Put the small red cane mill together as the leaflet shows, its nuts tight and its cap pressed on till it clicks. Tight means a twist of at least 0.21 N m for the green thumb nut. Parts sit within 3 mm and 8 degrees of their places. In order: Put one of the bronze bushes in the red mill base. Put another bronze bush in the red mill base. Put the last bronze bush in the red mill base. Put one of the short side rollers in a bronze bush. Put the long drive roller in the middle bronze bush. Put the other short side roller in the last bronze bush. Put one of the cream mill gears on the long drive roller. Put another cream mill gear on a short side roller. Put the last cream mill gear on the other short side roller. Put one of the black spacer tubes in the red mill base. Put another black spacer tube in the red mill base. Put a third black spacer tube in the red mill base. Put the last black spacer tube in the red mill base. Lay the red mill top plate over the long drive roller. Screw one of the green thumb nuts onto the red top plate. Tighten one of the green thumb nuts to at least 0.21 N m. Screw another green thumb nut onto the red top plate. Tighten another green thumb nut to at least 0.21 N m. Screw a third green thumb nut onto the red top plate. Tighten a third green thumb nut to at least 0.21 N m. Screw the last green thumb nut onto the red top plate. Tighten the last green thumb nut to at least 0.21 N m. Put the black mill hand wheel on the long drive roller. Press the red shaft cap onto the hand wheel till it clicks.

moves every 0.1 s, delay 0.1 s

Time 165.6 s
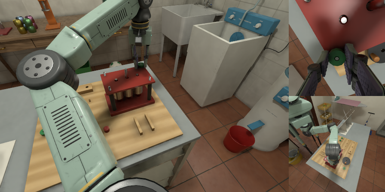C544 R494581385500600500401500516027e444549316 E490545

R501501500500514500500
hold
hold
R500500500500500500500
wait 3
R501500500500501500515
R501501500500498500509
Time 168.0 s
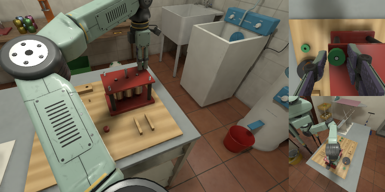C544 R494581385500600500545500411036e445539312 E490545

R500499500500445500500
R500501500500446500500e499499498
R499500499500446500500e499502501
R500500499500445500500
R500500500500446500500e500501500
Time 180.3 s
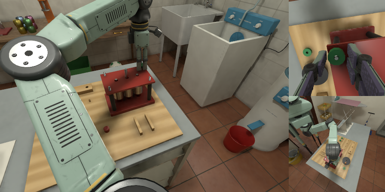C544 R494581385500600500533500406036e445539312 E490545

R500499500500444500500
R500500500500445500500e499503501
R500500499500445500500e498502501
R500501499500444500500
R500501500500443500500e500501500
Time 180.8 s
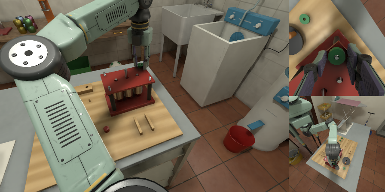C544 R494581385500600500597500476036e445539312 E490545

R500499500500443500500
R500500500500444500500e500498499
R500499500500444500500e499501501
R500500499500445500500
R500500500500447500464e499504501
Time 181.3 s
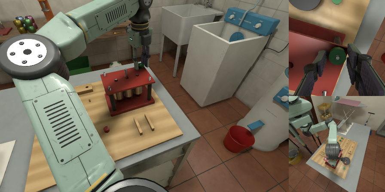C544 R494582385500600500571500570036e445539311 E490545

R500500500500466500500
R501500500500489500500
R500500500500519500500
R499500499499543500500e497513505
R499501499499556500500
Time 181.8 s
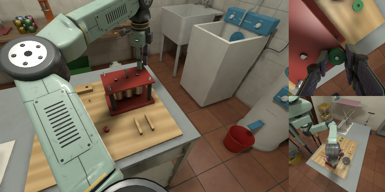C545 R494581385500600501537499593028e444540312 E490545

R499501499500557501500
R499501499500558501500
R500501499500558500500
R500501500500557500500
R500501500500557501500
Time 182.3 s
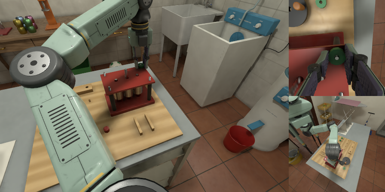C544 R494581385500600501598500519027e443546314 E490545

R500501500500558501500e501504502
R500501500500558501500e501499500
R500501500500557501500
R500501500500556501500
R501501500500558501500e501498500
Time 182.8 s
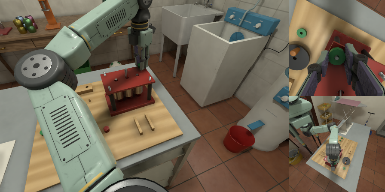C544 R494581385500600500568500426027e443549316 E490545

R501501500500557501500
R501501500500557500500
R501501500500554500500e500501500
R501501499500534500500
R501501499500513500500
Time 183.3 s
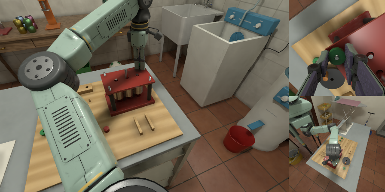C544 R494581385500600500473500404027e444549316 E490545

hold
hold
R502501499500508500500
R502501499500516500500
R502501499500520500500
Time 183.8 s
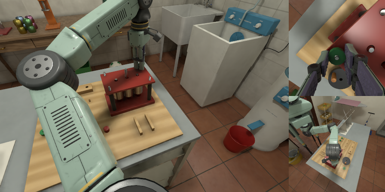C544 R494581385500600500459500409027e444549316 E490545

R501501499500521500500
R501501499500522500500e499497498
R502501499500522500500e500491496
R502501499500521500500
R502501499500520500500
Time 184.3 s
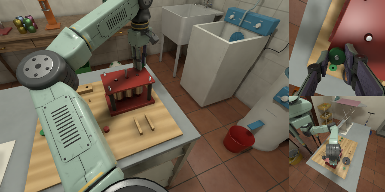C544 R494581385500600500429500430027e444548316 E490545

R501501499500516500500
R501501499500512500500
R500500500500495500500
hold
hold
